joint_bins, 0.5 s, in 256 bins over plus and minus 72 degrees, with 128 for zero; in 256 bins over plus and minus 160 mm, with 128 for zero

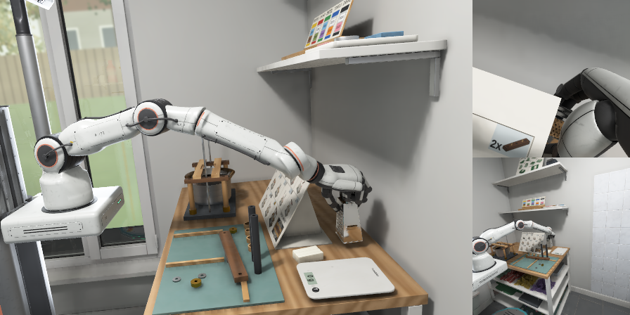R joints 15 68 47 60 37 -72, 962 -80 142, 27 37 -89, 96 -1 29, 42, tips 21 31 177, 34 96 177, 9 94 177, -14 58 81, -31 59 74. Torso joints 586. Base. Camera 589 -1141 554, 3 98 -21, 100 -5 -8

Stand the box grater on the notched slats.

133 103 151 101 126 155 52 128 128 128 128 128 128 128 128 128 128 129 128 128 128 128 128 128 128 128
